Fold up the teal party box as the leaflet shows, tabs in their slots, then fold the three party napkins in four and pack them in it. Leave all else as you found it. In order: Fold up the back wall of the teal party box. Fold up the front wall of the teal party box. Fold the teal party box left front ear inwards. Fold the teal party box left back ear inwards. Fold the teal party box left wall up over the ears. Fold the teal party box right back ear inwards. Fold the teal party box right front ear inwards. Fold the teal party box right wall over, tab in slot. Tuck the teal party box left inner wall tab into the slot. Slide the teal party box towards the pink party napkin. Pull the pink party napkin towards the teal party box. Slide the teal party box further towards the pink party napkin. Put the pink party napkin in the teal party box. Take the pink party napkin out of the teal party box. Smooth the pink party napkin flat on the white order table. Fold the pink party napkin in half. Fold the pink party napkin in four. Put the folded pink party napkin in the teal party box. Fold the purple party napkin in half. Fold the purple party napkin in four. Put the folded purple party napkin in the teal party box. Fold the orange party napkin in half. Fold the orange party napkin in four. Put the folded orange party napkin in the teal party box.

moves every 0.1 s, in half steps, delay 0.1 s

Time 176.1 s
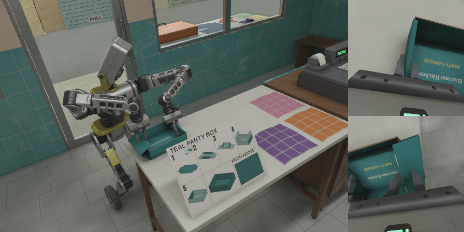C533 R436703516501600500415501448031e365633514 L485720544533581451415502447010e501663634

L502518501
L502520501
L502522501
L502524501
hold
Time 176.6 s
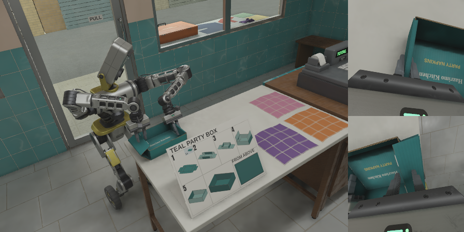C533 R436702516501600500415501448031e365633514 L485720544533581451415502447010e501663634

hold
hold
hold
hold
hold
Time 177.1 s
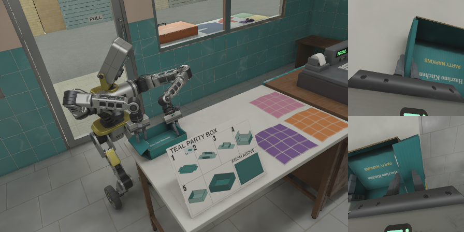C533 R436702516501600500415501448031e365633514 L485720544533581451415502447010e501663634

hold
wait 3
L502522501501500498504
hold
hold
hold
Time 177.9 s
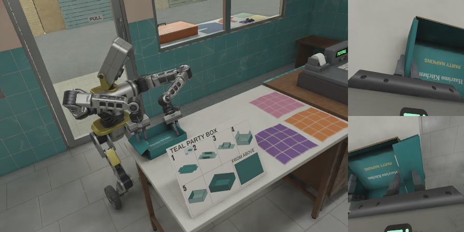C533 R436702516501600500415501448031e365633514 L485720544532581451415502447009e501663634

hold
L503524500
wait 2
L502520501501500498510e498496493
L502516501e498498493
L503512500
L501508498
L501500498498500496500
